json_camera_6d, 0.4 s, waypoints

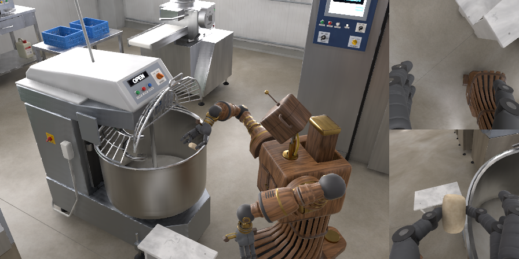R -3 90 2011, -52 83 -21, -75 -32 58, 32, tips 0 -26 145, 23 78 145, 0 24 146, -23 84 143. L 208 532 1552, 1 84 54, -24 -52 82, 126, tips 0 76 145, 23 -74 147, 0 -74 147, -23 -74 147. Camera 2087, -1 -84 -54
{"right": {"position": [-0.003, 0.090, 2.011], "rotation": [-0.408, -0.461, -0.788, -0.749, -0.325, 0.578], "gripper": 0.032, "thumb": [0.000, -0.026, 0.145], "index": [0.023, 0.078, 0.145], "middle": [0.000, 0.024, 0.146], "ring": [-0.023, 0.084, 0.143]}, "left": {"position": [0.208, 0.532, 1.552], "rotation": [-0.971, 0.142, -0.195, -0.241, -0.521, 0.819], "gripper": 0.126, "thumb": [0.000, 0.076, 0.145], "index": [0.023, -0.074, 0.147], "middle": [0.000, -0.074, 0.147], "ring": [-0.023, -0.074, 0.147]}}

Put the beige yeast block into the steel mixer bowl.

{"right": {"position": [-0.007, 0.075, 2.021], "rotation": [-0.433, -0.448, -0.782, -0.729, -0.337, 0.596], "gripper": 0.017, "thumb": [0.000, -0.015, 0.141], "index": [0.023, 0.079, 0.145], "middle": [0.000, 0.006, 0.140], "ring": [-0.023, 0.089, 0.140]}, "left": {"position": [0.209, 0.533, 1.552], "rotation": [-0.970, 0.141, -0.196, -0.241, -0.522, 0.818], "gripper": 0.126, "thumb": [0.000, 0.076, 0.145], "index": [0.023, -0.074, 0.147], "middle": [0.000, -0.074, 0.147], "ring": [-0.023, -0.074, 0.147]}}
